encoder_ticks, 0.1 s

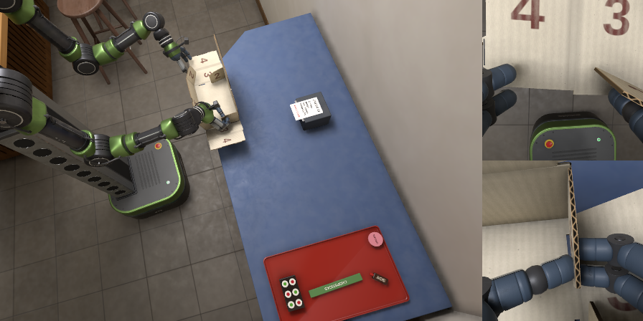R joints 5 0 101 44 -66 68, 617 -198 37, 68 -6 -73, -8 -100 1, 0, tips 0 2 124, 12 16 129, -12 16 130. L joints 1 2 105 47 -91 84, 537 130 36, 34 -12 -93, -11 -99 8, 76, tips 0 47 145, 12 -45 147, -12 -46 147. Torso joints 664. Base. Camera 569 -819 1137, 3 35 -93, 94 -33 -9
2106,2046,3200,2552,1293,2817,0,0,2,124,12,16,129,-12,16,130,2056,2070,3246,2581,1011,3005,76,0,47,145,12,-45,147,-12,-46,147,664,0,0,2048

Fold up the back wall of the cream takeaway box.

2109,2046,3186,2564,1295,2807,0,0,11,118,12,5,124,-12,3,123,2007,2137,3192,2550,1022,3060,76,0,47,145,12,-45,147,-12,-46,147,664,0,0,2048
